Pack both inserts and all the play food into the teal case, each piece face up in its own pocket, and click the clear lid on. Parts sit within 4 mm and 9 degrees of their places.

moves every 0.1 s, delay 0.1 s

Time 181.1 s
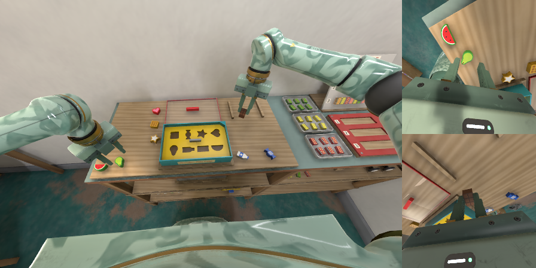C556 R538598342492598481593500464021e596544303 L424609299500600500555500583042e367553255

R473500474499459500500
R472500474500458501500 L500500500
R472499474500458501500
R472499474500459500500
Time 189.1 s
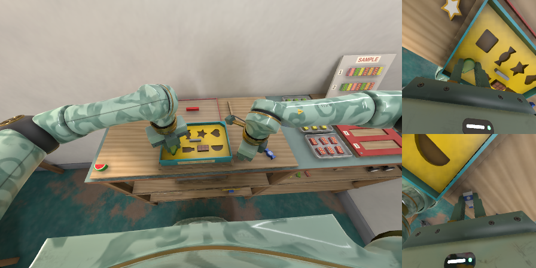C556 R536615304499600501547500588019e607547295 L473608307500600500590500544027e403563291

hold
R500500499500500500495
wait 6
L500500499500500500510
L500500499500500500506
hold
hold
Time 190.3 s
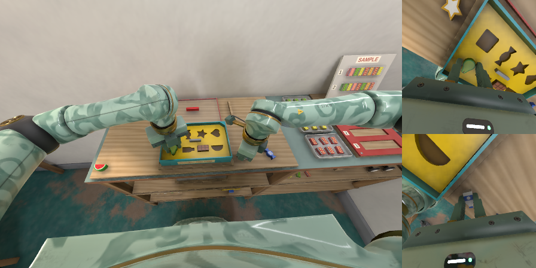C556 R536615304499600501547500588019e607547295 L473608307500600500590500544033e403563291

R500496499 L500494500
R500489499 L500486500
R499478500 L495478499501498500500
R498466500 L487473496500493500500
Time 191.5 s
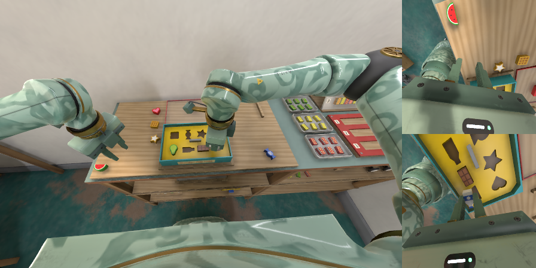C556 R505599305500600500516500599019e581538310 L430599297501600500534500594036e369548262

R449504502501484501500 L446527486500473501500
R462511502501488501500 L462522491500481501500
R478514501500493501500 L479513495500490501500
R491514501500496501500 L492505498500496500500
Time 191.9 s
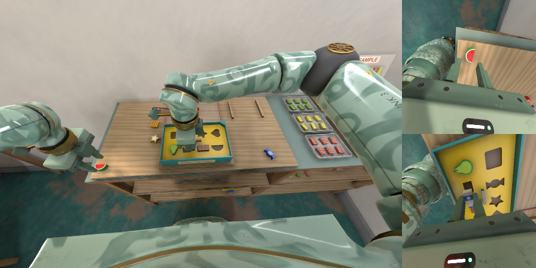C556 R486601306500600500495500600019e559538313 L410609292500600500500500600036e361544240

R499510500
R501505500
hold
hold
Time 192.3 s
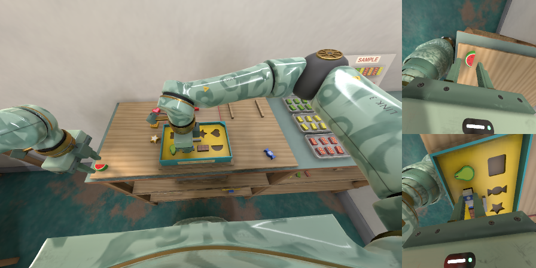C556 R485605306499600500493500600019e557540313 L408609292500600500498500600036e361544238

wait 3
R500500499 L500505499
R500502499 L499510499
R500503499 L499512500
R500504500 L500511500
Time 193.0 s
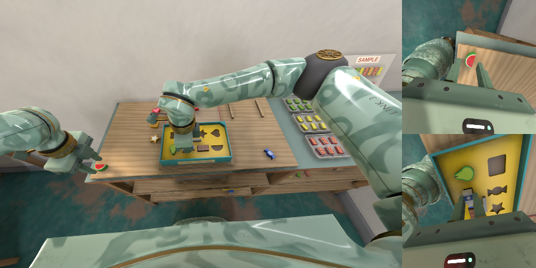C556 R485605306499600500493500600019e557541313 L408612292500600500498500600036e361544238

R500504500 L500509500
R500504500 L500507499
hold
R501502500
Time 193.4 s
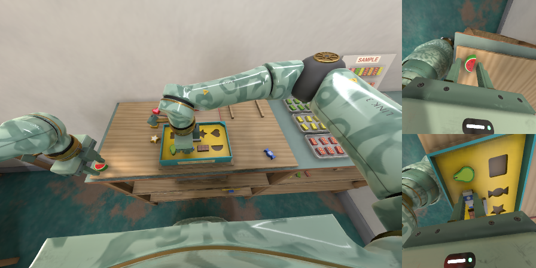C556 R485607306499600500493500600019e557542313 L408616292500600500499500600036e361546238

hold
L500500500500500500481
hold
hold
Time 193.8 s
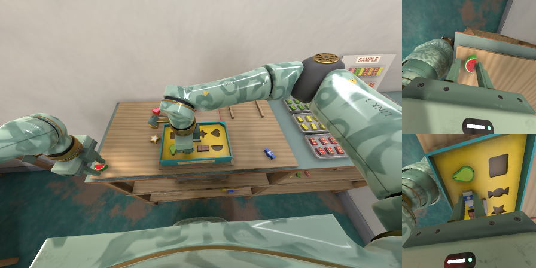C556 R485608307499600500493500600019e557542313 L408616292500600500498500600036e361546238

hold
hold
L500499500500500500495
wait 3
R500500499500500500510
R500500499500500500506
hold
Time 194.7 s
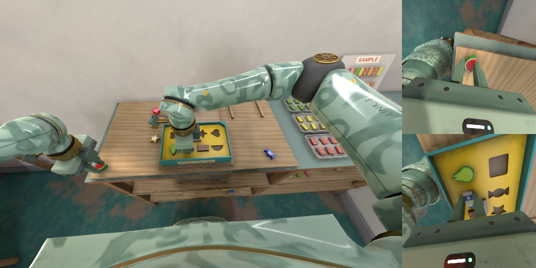C556 R485608307499600500493500600024e557542313 L408616292500600500498500600021e361546239

hold
R500495500 L505496500
R500487500 L512488501
R505480500500502500500 L526476503500499500500
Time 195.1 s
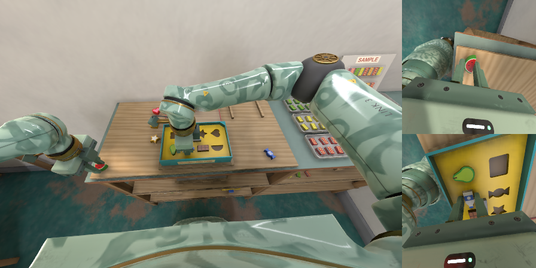C556 R485607306499600500493500600025e557542313 L409615292500600500498500600021e361546239

R512479500500504500500 L542464506
R527484499500509500500 L556463508
R545492499500514500500 L564472510
R559498500500518500509 L567485510499499500500
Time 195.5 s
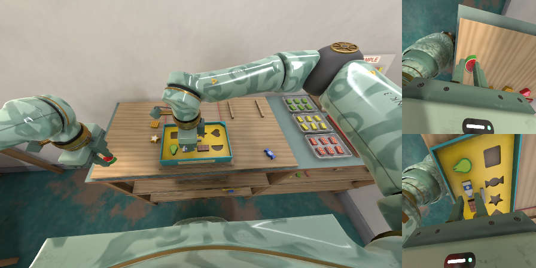C556 R490599306499600501500499600025e563537313 L425603295500600500497500600021e365548253

R566500500500521500500e567506484 L568494510
R569500499499522500500 L568498510500499500500
R571500498499523500500 L568500510
R571501499500523499500 L568500510501499499500
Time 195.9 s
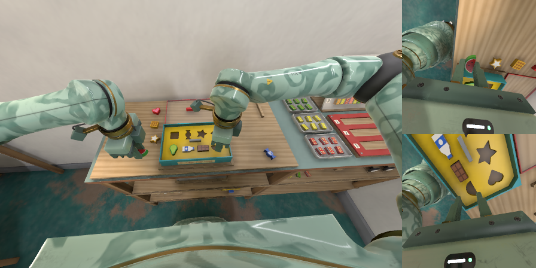C556 R516599306498600501528500596034e589539306 L452599299499600499497501600021e383550280

R571503499500522499500 L568500510
R568510498499521499500 L567500511501498499500
R565520498499521499500 L568500510e565500525
R554523499500517499500 L567500510e564502518
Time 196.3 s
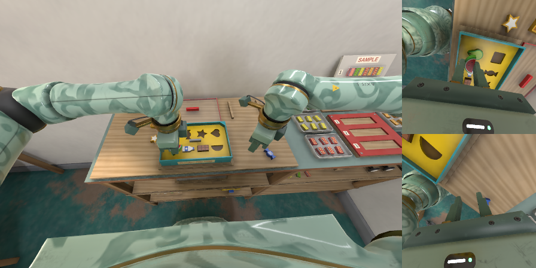C556 R545601307498600501557500582034e616539288 L481599303499600500495500600021e409549298

R537519499500512499500 L564500510500499499500e562503511
R520511499500506499500 L554504509
R507505500 L540510507
R501501500500501500500 L524514505
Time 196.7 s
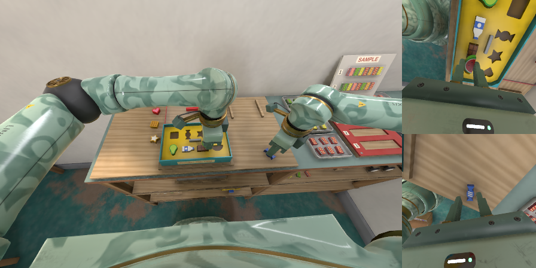C556 R562609306499600501571500571034e626541273 L507599307498600500494500600021e435549303

L511514503
L502511501
hold
hold
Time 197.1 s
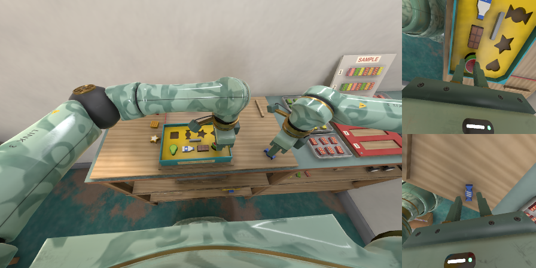C556 R563609306499600500572500570034e626541273 L514605308499600500494500600021e441553302

L500500500
hold
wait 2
R500504500 L499501499
R500509500501499500500 L499502498
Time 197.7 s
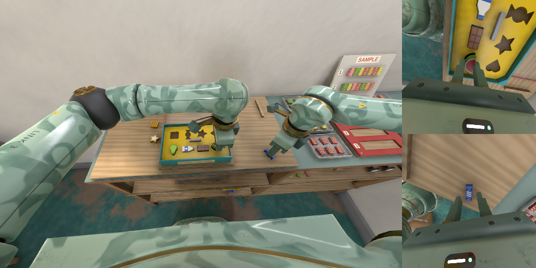C556 R563609306499600501572500570034e626541273 L513605308500600500494500600021e441553302

R500512500 L499504498
R500511499 L500504499
R500509499 L500504500
R499506499 L500504500
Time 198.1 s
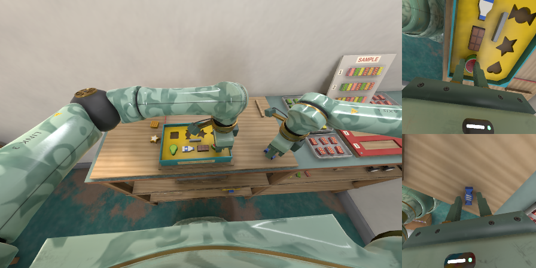C556 R563614306499600501571500571034e626543273 L513607308500600500494500600021e441554302

R500503500 L500503500
L499502500
hold
hold
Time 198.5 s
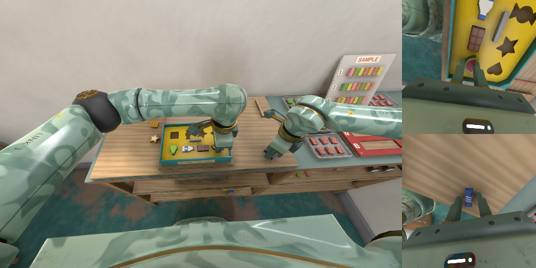C556 R563615307499600501571500570034e626544274 L513608308500600500494500600021e441555302

hold
R499500500500500500481
hold
R500499499
hold
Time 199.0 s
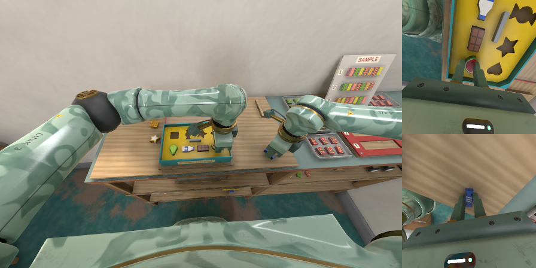C556 R562615307499600501571500570019e626544274 L513608308500600500494500600021e441555302

hold
R500500500500500500495
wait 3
L500500499500500500510
L500500499500500500505
hold
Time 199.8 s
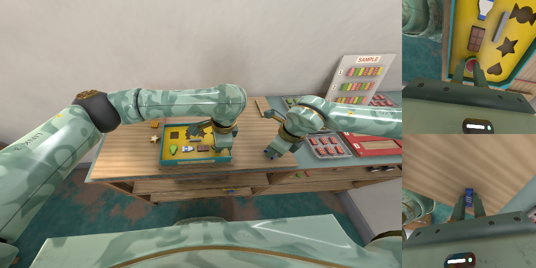C556 R563615307499600501571500570019e626544274 L513608308500600500494500600026e441555302

hold
hold
hold
hold
hold
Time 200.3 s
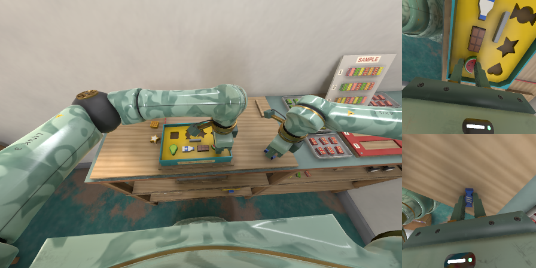C556 R563615307499600501571500570019e626544274 L513608308500600500494500600026e441555302

L500496500
L500488500
R495495500500501500500 L497481502500499500500
R488487502500502500500 L492478506500496500500
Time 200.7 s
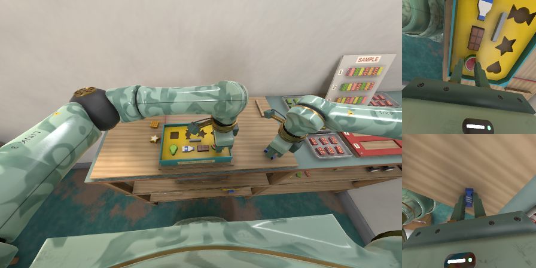C556 R562615307499600501571500570019e626544273 L513605308500600500494500600026e441554302

R474474506500504500500 L482483514500490500500
R457459510500507500500 L469491523500484500500e473494500
R443452513499509500500 L458498531500478500521
R435454514499511500500 L450500537500475500500
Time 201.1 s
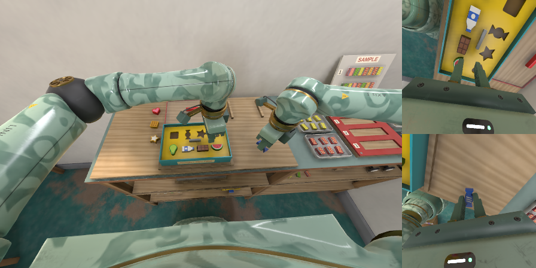C556 R549603310499600501576500565019e620542283 L504600315500600500477500597026e434548303

R432466514500511500500 L448500540500473500500
R432481514500511500500 L447499540500472500500
R432493514500511500500 L447499540501472500500
R432498514501511501500 L447499540501472500500
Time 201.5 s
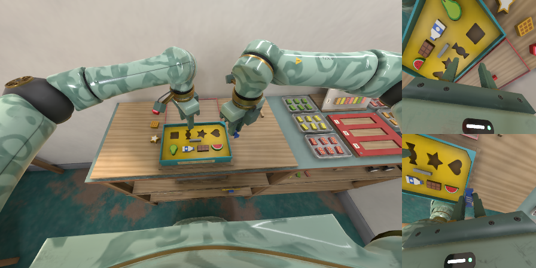C556 R521591315500600500586500552019e596537303 L482600332500600499441501581047e418547301

R433504514501511501500 L446501541500472500500e479501493
R435511514501511501500 L447503540500473500500
R445521512501510501500 L449510538501474501500
R459530509501507501500 L452519536501475501500
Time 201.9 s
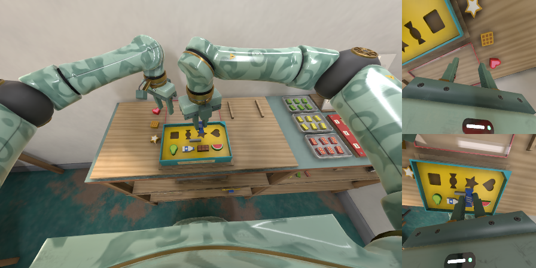C556 R494593321500600500593500537019e569539312 L460601349501600499414501551047e409546298

R475530506501504501500 L462522529501480501500
R489523504 L475518520501487501500
R498514501 L487511511501493501500
hold
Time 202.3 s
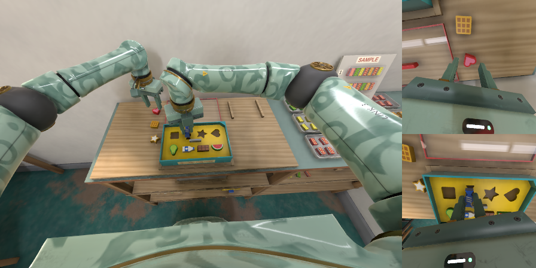C556 R484603323499600500595501532019e556546312 L446609360500600499404500527047e408549297

hold
hold
hold
hold
R501502500 L501504500
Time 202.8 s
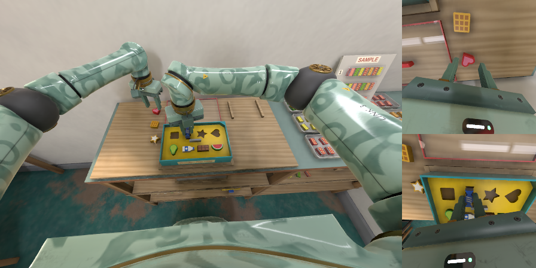C556 R484604323499600500595501532019e557547312 L445610360499600500404500526047e409550297

R501503500 L501509500
R501504500 L501512500
R501504500 L501511499
R500504500 L500509499
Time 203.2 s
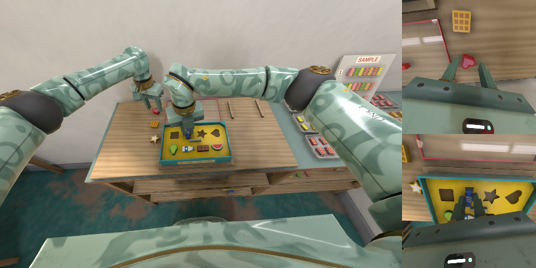C556 R485606323499600500595501532019e557548312 L445613361499600500404499526047e410552297

R500504500 L500506499
R500503499 L500503500
R501502499
hold
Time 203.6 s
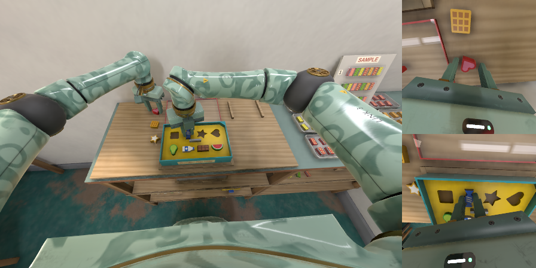C556 R485607323499600501595501532019e557549312 L445616361499600500404500526047e410553297

R500500500
L500499499500499500481
hold
L500500499500500500500
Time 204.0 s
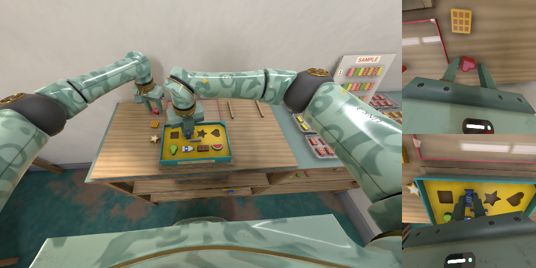C556 R485608323499600501595501532019e557549312 L445616360499600500403500526032e410553297

hold
hold
L500500500500500500495
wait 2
R500500499500500500510
R500500499500500500506
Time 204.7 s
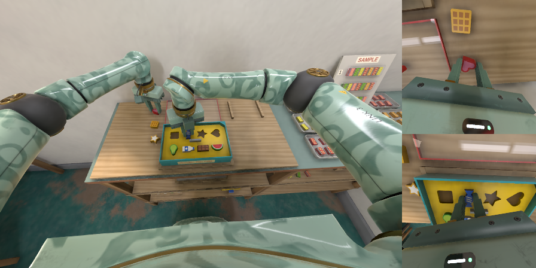C556 R485608323499600501595501532019e557549312 L445616361500600500403500526032e410553297

hold
hold
R500495500 L503495498500503500500
R500486500 L509487495500507500500
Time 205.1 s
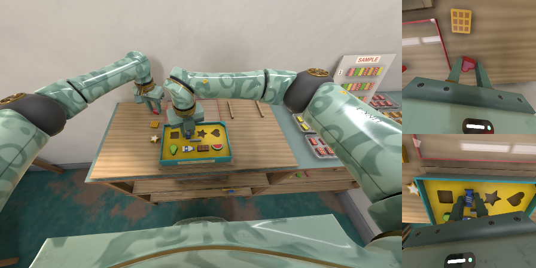C556 R485608323499600500595501532025e557549312 L445616360500600500404500526032e410553297

R505473500 L520474489500516500500
R513459500 L533461483500526500500
R528456501 L542462478500534500500
R546465503 L547473475499539500500
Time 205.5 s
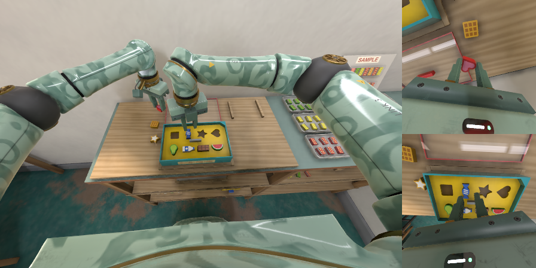C556 R488595324499600501595501533025e560543313 L455604356499600501415499552032e410549298

R560480504 L550487474499541500500
R568491504 L550495474499541500500
R571498504 L550499474500541500500
R572500504 L549499474500541500500
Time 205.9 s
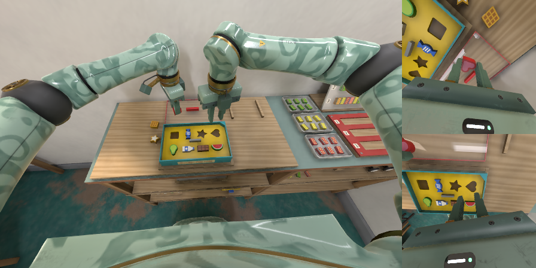C556 R513587325498600501595501533025e581536309 L475599345500600500458500591032e416548300

R572500504 L549499474500541500500
R572500504 L550500474500540500500
R570500504 L549500475500540500500
R567500503 L547500475500539500500
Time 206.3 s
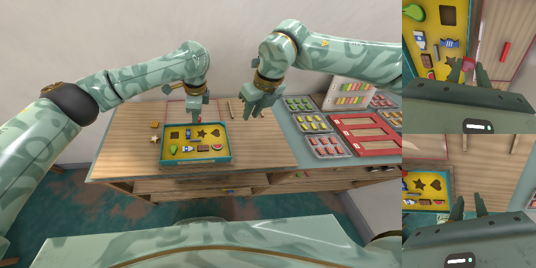C556 R543587327498600501595501533025e606534297 L496599334500600501516499599032e429551302

R555501502 L541503478500534499500
R538501502 L531508483500526499500
R521500502 L519512490500517500500
L508514495500508500500
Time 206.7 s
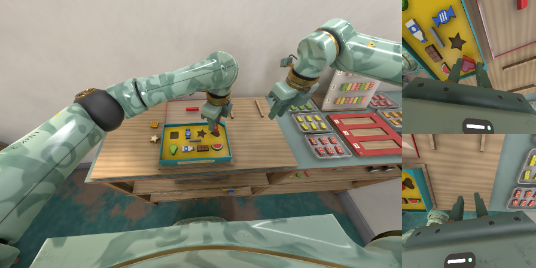C556 R563587329499600501595501533025e619534284 L512601326500600500558500582032e442554302

R502500499500501499500 L502511498e503512496
R500500499
L499501500
hold
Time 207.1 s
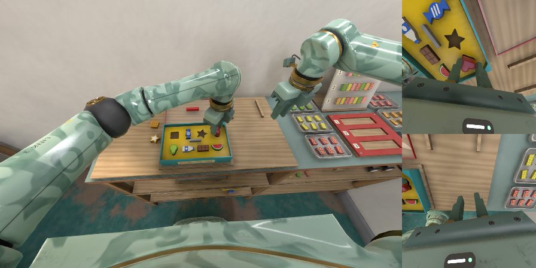C556 R564588329499600501595500532025e620534282 L513605325500600501561499579032e445559301

L500500500
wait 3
L500500499
L500502499
L500504499
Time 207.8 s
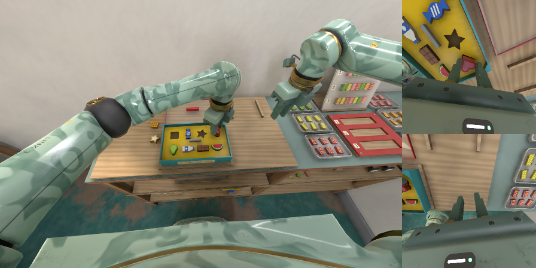C556 R564588329500600501595500532025e620534282 L513605325500600501561499579032e445559301

L500504499
L500504499
L500503499
L500503500
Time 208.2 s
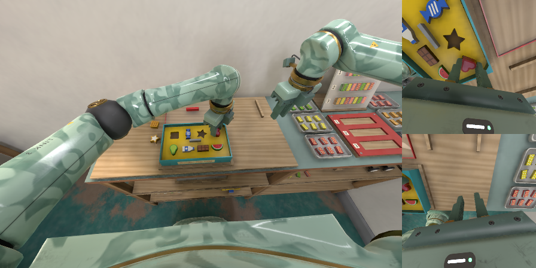C556 R564588329499600501595500532025e620534282 L513607325500600500561500580032e445560300

L500502500
hold
hold
L500500499500500500510
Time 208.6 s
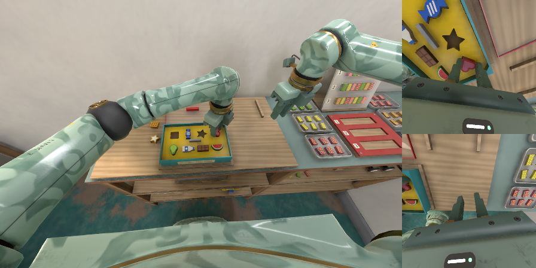C556 R564588329499600501595500532025e620534282 L513608325500600500561500579032e445561300

L500500499500500500505
hold
hold
L499494500
L499486500
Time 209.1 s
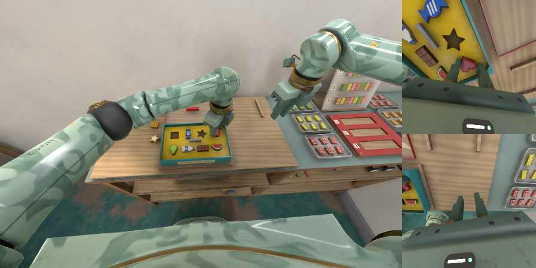C556 R564588329499600501595500532025e620534282 L513608325500600500561500579037e445561300

L495473501500499500500
L487461503500497500500
L471461506500493500500
L452473510500488500500
